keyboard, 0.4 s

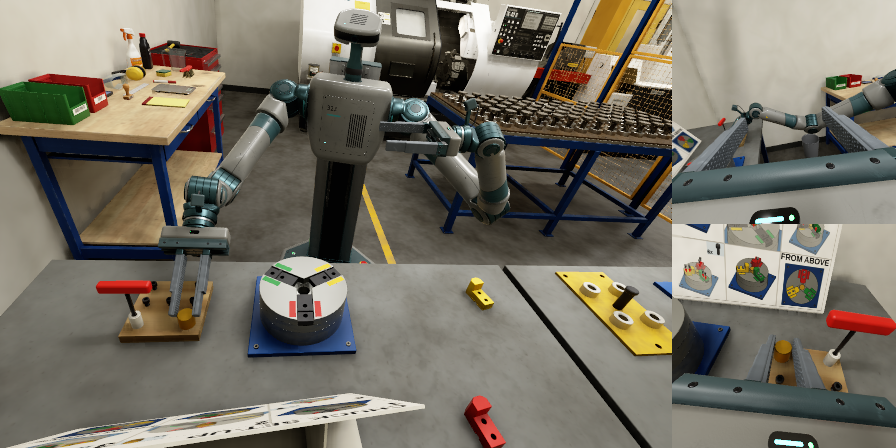R -228 510 415, 10 50 -86, -99 0 -11, 29. L 161 254 800, -100 7 0, 0 -1 100, 128. Base. Camera 567, 7 56 83, 99 -12 0

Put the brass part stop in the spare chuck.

R> d2 r32 x29
